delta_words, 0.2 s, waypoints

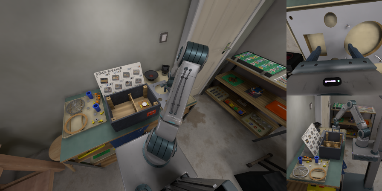R 233 689 586, 1 100 -1, -41 1 91, 91. Base. Camera 1598, 0 77 64, 100 0 0

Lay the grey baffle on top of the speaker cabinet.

R left 2 down 7 away 5 B500500500
